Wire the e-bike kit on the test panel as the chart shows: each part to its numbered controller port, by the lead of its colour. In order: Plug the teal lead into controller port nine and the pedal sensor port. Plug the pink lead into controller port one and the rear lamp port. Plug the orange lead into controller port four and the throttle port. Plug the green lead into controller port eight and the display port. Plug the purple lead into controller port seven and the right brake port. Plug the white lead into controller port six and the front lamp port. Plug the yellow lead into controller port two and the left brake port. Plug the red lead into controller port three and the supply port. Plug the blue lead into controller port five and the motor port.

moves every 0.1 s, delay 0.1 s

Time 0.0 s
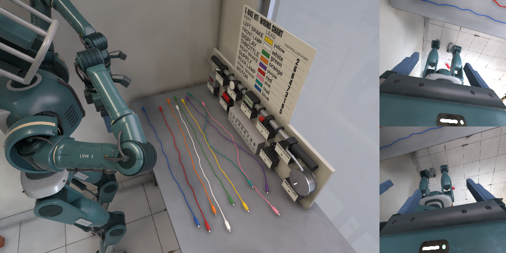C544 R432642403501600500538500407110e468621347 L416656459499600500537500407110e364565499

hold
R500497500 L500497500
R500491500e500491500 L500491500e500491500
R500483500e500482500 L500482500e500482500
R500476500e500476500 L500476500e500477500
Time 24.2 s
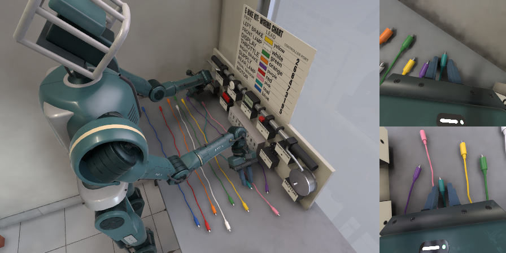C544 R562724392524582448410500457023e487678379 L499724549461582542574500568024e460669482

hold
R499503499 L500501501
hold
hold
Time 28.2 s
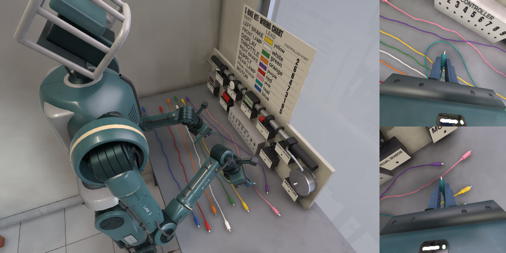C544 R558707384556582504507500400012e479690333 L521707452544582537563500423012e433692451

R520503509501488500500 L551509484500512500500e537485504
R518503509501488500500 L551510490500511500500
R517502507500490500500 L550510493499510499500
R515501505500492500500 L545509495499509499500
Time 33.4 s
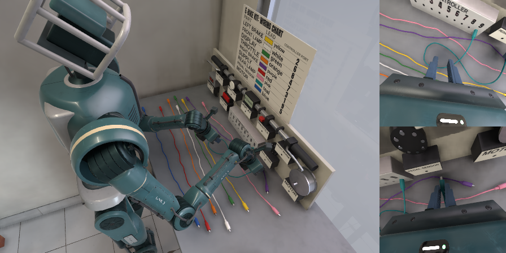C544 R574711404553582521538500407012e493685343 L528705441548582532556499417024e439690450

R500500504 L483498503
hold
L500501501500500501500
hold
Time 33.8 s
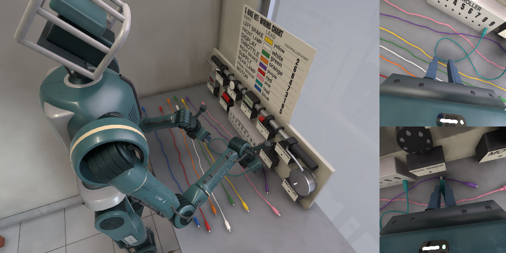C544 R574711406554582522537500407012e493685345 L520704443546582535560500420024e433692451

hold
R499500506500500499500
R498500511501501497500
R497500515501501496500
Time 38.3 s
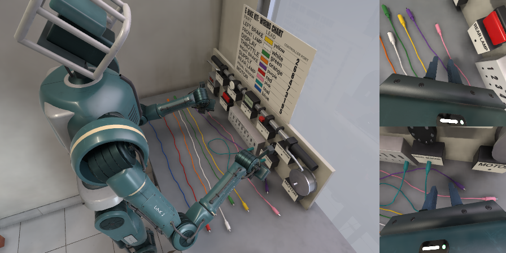C544 R572706396543581540570498429029e494682327 L519710498511582556598500481024e441688462

R507511485498486499500 L500508528500482500500
R510512486498487498500 L501508527500482500500
R511514488498487497504 L501509526500482499500
R512515489498487497500 L501509526500482499500
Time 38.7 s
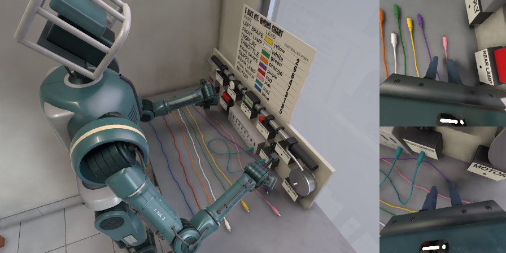C544 R574710391537582545581495442029e497679321 L519713509497582557600501504024e449684464

R511514489499488498500 L500508524501483500500
R509512491499490498497 L501507522500484500500
R507509493499492498500 L500506517500487500500
R506507495499494498500 L500504513500490500500
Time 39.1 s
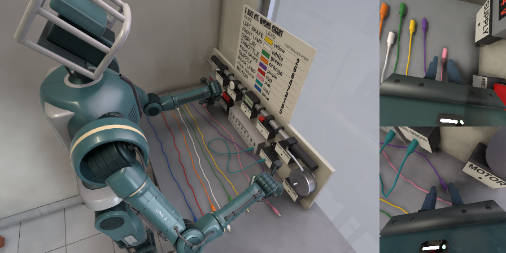C544 R579717386531581549590490458030e499677319 L520717520482582554595500531024e457678467

L500503507
R501501499500499500500
hold
hold
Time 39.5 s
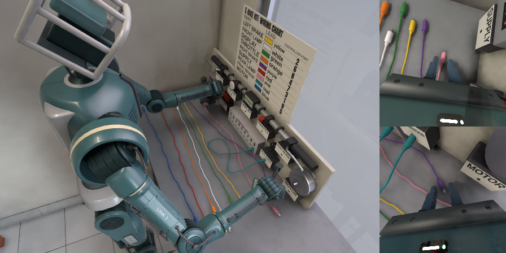C544 R581718385530581550592489462030e500676320 L520718522478582553593500537024e461675469

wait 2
R499502504500499500500
R499505507500498500500
R500508507500498500500
R500508505
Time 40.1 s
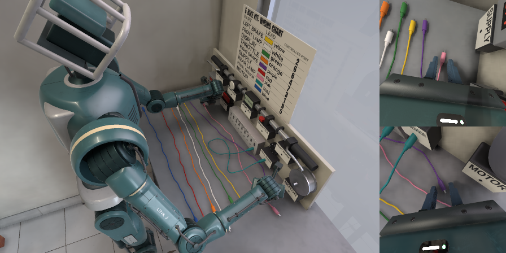C544 R580719386529581550592489463030e500676321 L520718522478582553593500537024e461675469

R500507502
R500505501
R500503500
hold
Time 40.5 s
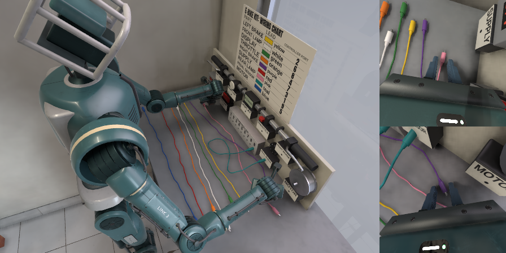C544 R581722387529581551593489464030e501677322 L520718522478582553593500537024e460675469

hold
hold
R501501500500500500470
hold
R499495498500498501500
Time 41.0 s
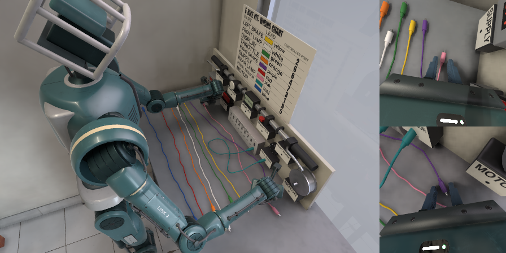C544 R580722388529581551593489464030e500677322 L520718522478582553593500537024e460675469

R497488494500496501500
R495482489500494501500
R491480486500491502500
R486483482501487503500
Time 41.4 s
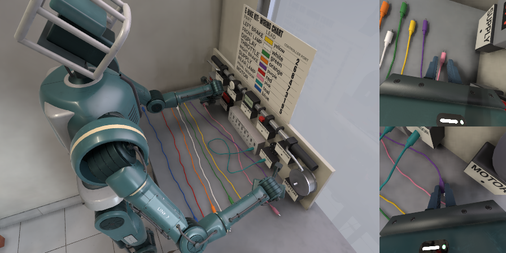C544 R579718385526582552595490469011e501675320 L520718522478582553593500537024e460675469

R483488481501483504500
R481493482501482504500
R481495483501482503500
R480498482501482503500
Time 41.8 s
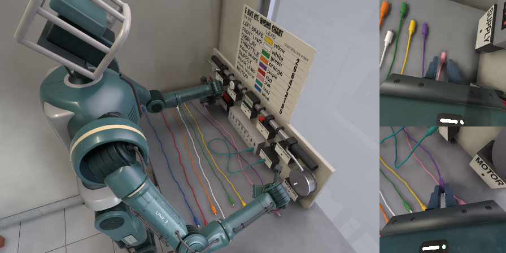C544 R573712378510582556599494490011e502671313 L520718522478582553593500537024e461675469

R481500482500482503500
R484504484500481503500
R488508488500482503500
R495515493499485502500
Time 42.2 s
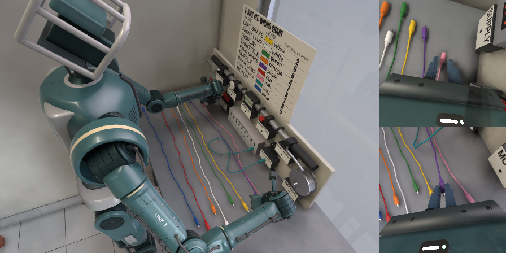C544 R565713371492582557599498517012e502669309 L520718522478582553593500537024e461675469

R500520498499487501500
R503519501500491500500
R503513502500495500500
R502506501
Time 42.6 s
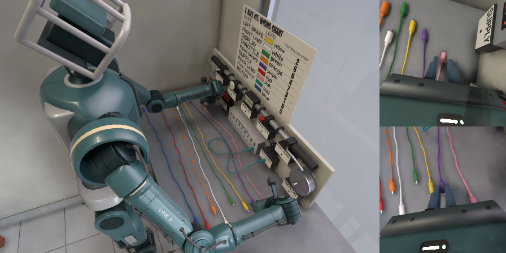C544 R564720369479582554594500535012e506668314 L520718522478582553593500537024e461675469

R501502500
hold
hold
R500501500500499500514
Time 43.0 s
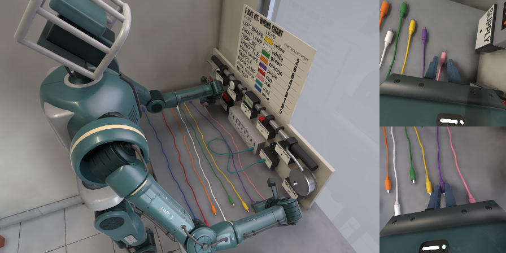C544 R565722369479582553593500537012e507668316 L520718522478582553593500537024e461675469

R500500500500500500512
R501493500500501500500
R501485499500504500500
R503483500501509500500
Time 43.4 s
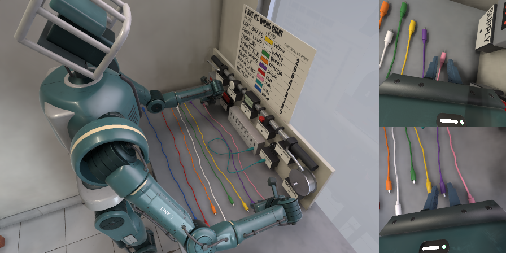C544 R565720369479582553593500536024e507668316 L520718522478582553593500537024e461675469

R503487501502514501500
R504491501503517501500
R505493500503519500500
R505495501502519500500
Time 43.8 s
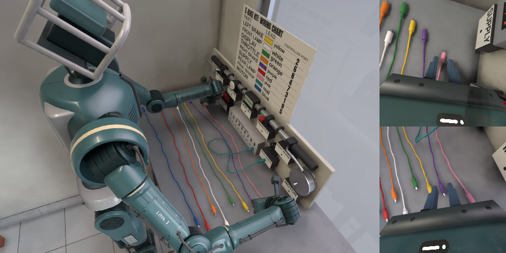C544 R567714369490580559599500516024e503669311 L520718522478582553593500537024e461675469

R505496501501519500500
R505496500499519500500
R505497499498520500500
R505498499498520500500
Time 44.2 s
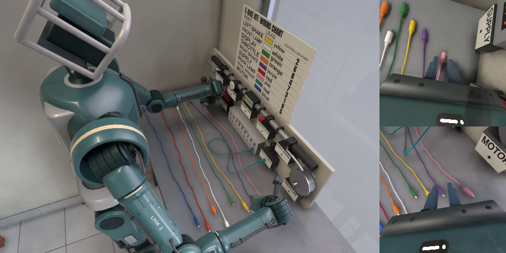C544 R569712370507580559599500488024e498671306 L520718522478582553593500537024e461675469

R506499499498519500500
R506499499498519501500
R505499499499519501500
R505499500499520500500
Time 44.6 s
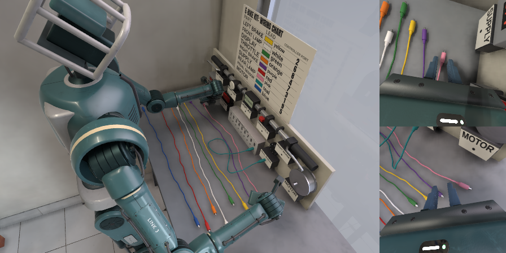C544 R571712369522582553592500461024e494672304 L520718522478582553593500537024e461675469

R505500500499520500500
R506499500500520500500
R505499499500519500500
R505500498499519500500
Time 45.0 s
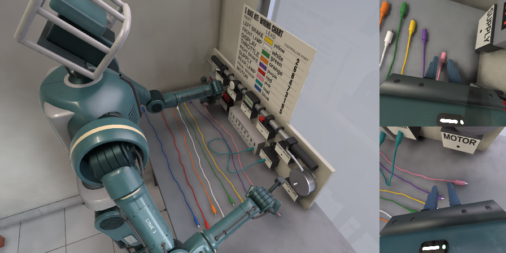C544 R573711369536582545577500436024e491674305 L520718522478582553593500537024e461675469

R505500499499519500500
R505500499500520500500
R504500499500520500500
R504500499500519500500
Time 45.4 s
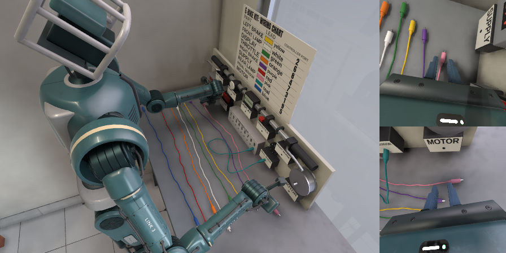C544 R575711368547582532556500417024e489678308 L520718522478582553593500537024e461675469

R504500499499519500500
R505500499499519500500
R504500499500519500500
R504500498500519500500
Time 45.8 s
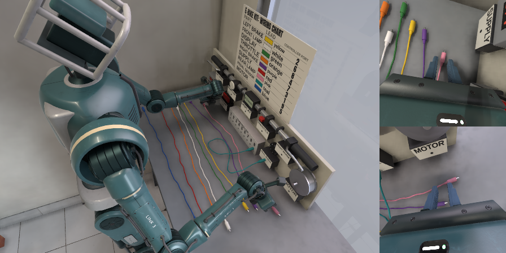C544 R577711368554582518531500405024e488682315 L520718522478582553593500537024e461675469

R504500498499520499500
R503501499499519500500
R503501499500519500500
R503500499500519500500
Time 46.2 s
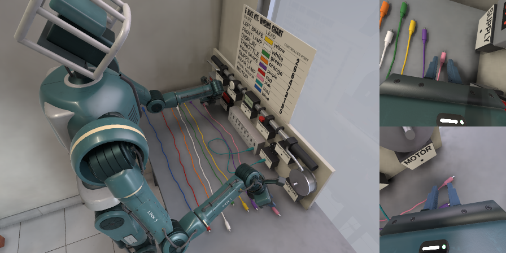C544 R578712367557582502503500400024e488685323 L520718522478582553593500537024e461675469

R503501499499519500500
R503502499499519500500
R503502499499519499500
R502502499500520500500
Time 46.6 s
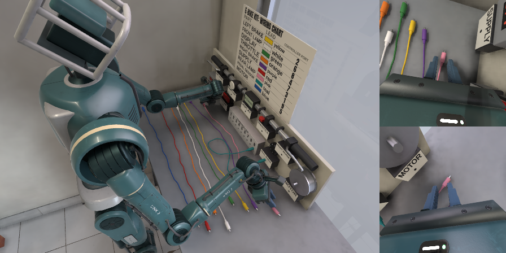C544 R580712366555582486475500403024e490686332 L520718522478582553593500537024e461675469

R503502500500519500500
R503503500499519500500
R502504500499519500500
R502505500500519499500
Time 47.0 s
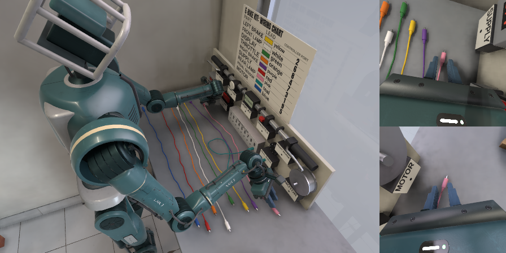C544 R581714366549582471449500414024e492685342 L520718522478582553593500537024e461675469

R503505500500519499500
R502505501499519500500
R502504501499517500500
R501503501500514500500
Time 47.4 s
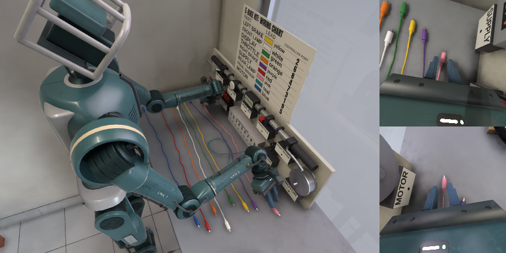C544 R582716366541582459429500429024e496683351 L520718522478582553593500537024e461675469

R501502500500510500500
R501502500500506500500
hold
R500500500
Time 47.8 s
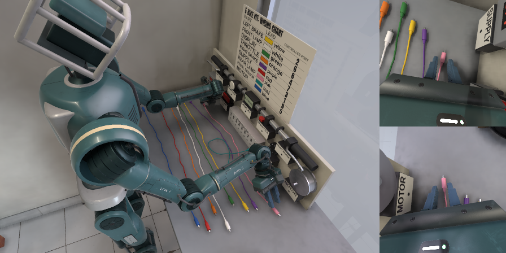C544 R582717366533582453419500442024e499680356 L520718522478582553593500537024e461675469

hold
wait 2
R502504494500501500500 L499504505500502499500
R504509490500502500500 L497508509500503499500
R504513490500502500500 L497513508500503500500
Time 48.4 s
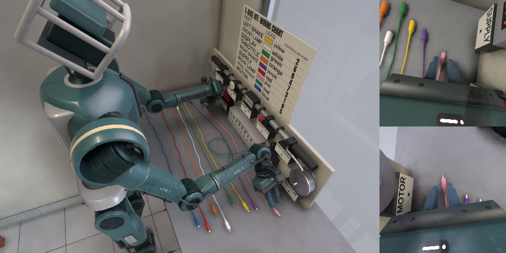C544 R583718365533582453419500442024e499680356 L520718523479582553593500536024e460675469

R503514494500502500500 L498514505
R501513497 L500512502
R500510500 L500509501
R500505500
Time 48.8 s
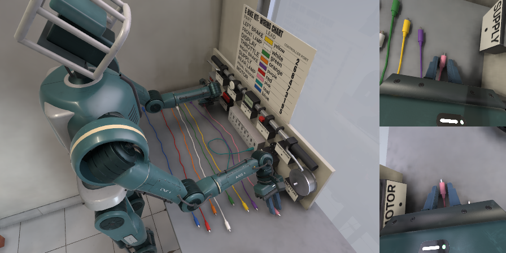C544 R584723362532582452417500444024e500680355 L519724525481582554594500534024e459676470

hold
R500504500
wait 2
R500503500501500501500 L500502500500501501500
R500503500501500501477 L499502500500502501476
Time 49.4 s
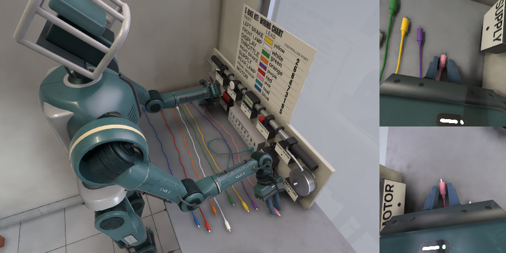C544 R584724362532582452417500444023e500680355 L519724525481582554594499534024e459676470

hold
R499502500
hold
R498501499 L498501499
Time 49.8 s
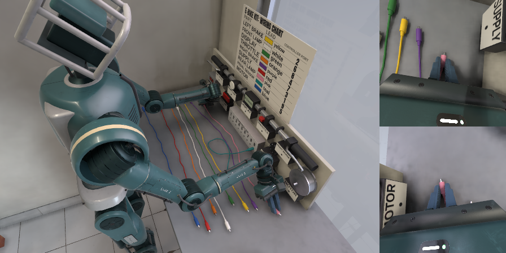C544 R584724363532582453417501444012e500680355 L519724525482582555595499532011e458676470

R497495500500497501500 L499496498499502501500
R495486501500494501500 L499489497499504501500
R486477500500491500500 L497481494500507500500e487508501
R475474499500489500500 L492478491500508500500
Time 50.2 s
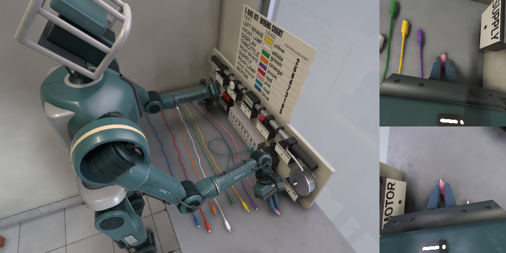C544 R583721363534582454419500441012e498681354 L519722525483582555596501529011e457677470

R461478495500489500500 L482479486500510500500
R453485491500490500500 L473483481500511500500
R448490489500491500500e460518470 L467488478500511500500
R446492489499491500500e460514469 L465490478500510501500
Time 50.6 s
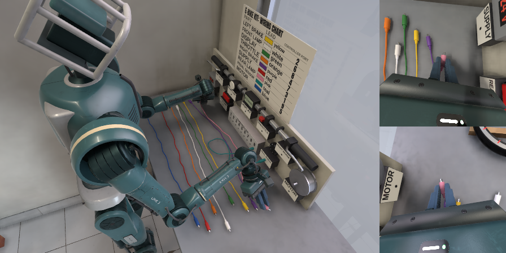C544 R571713361540582460428501430012e486689345 L513715520490582556598500517011e446684469

R446493494499490500500e459510471 L465493478500509501500
R447494501499488500500 L464495478500509500500
R453494515500485500500 L464495478500510500500
R459494530500483500500 L466495478500512501500
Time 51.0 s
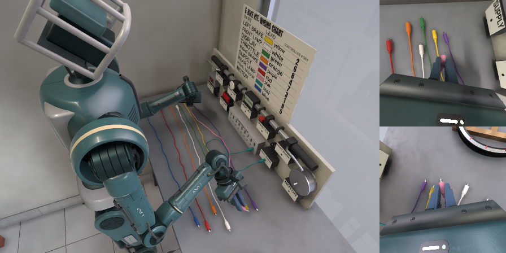C544 R546709359547581467442500419012e468693332 L497710510500582557600500501011e429692465

R470495544500483500500 L472495479500513501500e460504499
R481497553500483500500 L479496482500514501500
R490498557500484500500e509502523 L489497487500515500500
R493498558500485500500e513501527 L498497491499515500500
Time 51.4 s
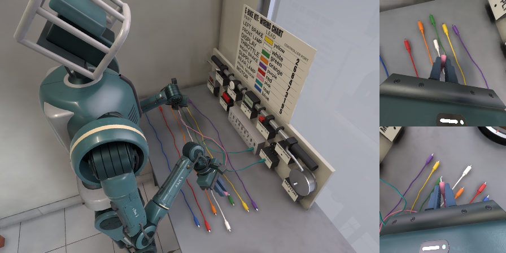C544 R533707372554581477461500408012e462694334 L486708502509582557599500484011e412694464

R494498558500486501500e512499530 L508498495499514500500
R494498558501486501500e511498532 L515498498500514500500
R494498558501486501500 L520498501500515500500
R494498557501486500500e512496530 L522499502500515500500
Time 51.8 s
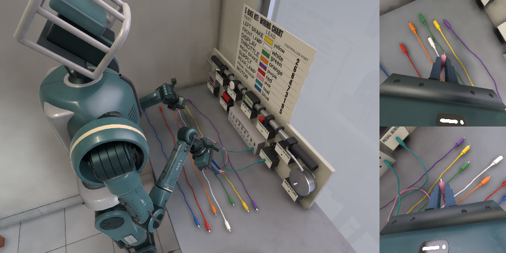C544 R530706399556582490483500401012e467694346 L487706498522582553592500461011e407693467

R494498555501485500500e515493526 L521499502500514500500
R495499550500486500500e514493523 L519499502500512500500
R496499542500488500500e510493520 L515499501500510500500
R496499531501491500500e510494513 L511500501500507500500
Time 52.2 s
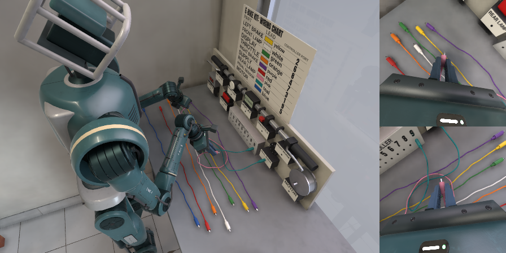C544 R528706422557582502504500400012e473691358 L496706499532582547583500444011e410692472

R498499517501495500500e508496505 L506500500
L502500500
hold
R500500499
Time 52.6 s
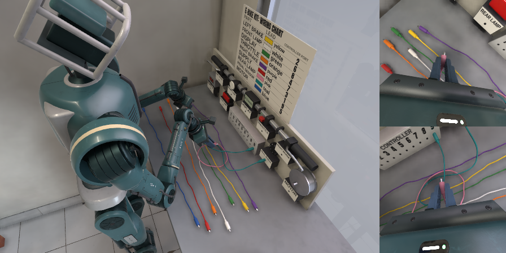C544 R527706431557582507512501401012e476690362 L499706499535582545579501439011e411691474

hold
hold
hold
R500500499 L500500500500501500500
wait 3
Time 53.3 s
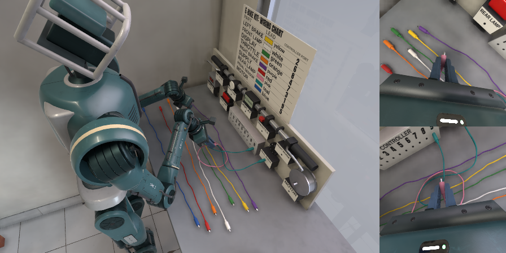C544 R527706431557582507512501401012e476690362 L499706499535582545578500438011e411691474

Re504500498
Re510498496
R500500500
hold
hold
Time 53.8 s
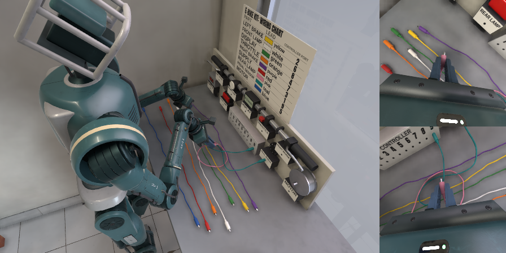C544 R527706431557582507512501401012e478689361 L499706499535582545578500438011e411691474

B499502500
B499507500
B500514500
B500521500
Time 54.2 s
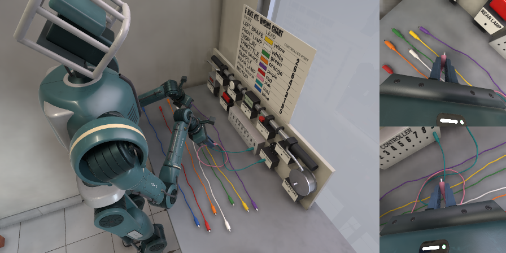C544 R526706432556582507512501401012e478689362 L498706501535582545578501438011e410691475

B500527500
B500532500
B500534500
B500534499
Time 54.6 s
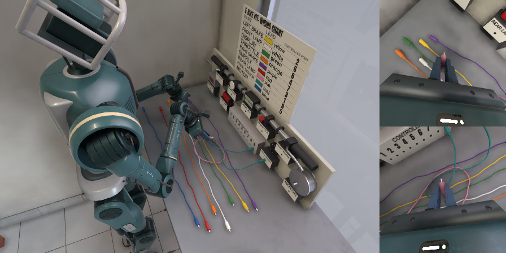C544 R521706443557582507512501401012e474689371 L494706512535582545578501438011e407691485

B500531499
B500528500
B500522500
B500516500
